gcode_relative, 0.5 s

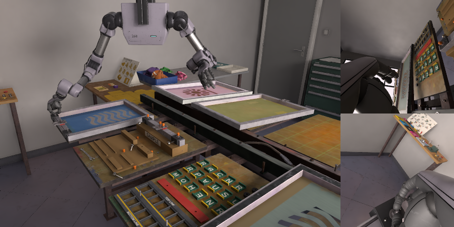R 302 -561 38, 2 0 -100, -33 -94 -1, 0, tips 15 35 108, 22 55 110, 5 45 63, -12 43 56, -28 40 51. L 427 414 282, 42 53 -74, -90 36 -26, 96, tips 15 12 123, 26 -105 124, 5 -106 125, -16 -106 122, -40 -102 103. Base. Camera 1821 337 668, -93 -9 -36, -10 100 0

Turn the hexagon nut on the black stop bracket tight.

T1 G91 G1 X0.5 Y1.7 Z0.9 A0.0 B0.5 C-20.7 S0.0
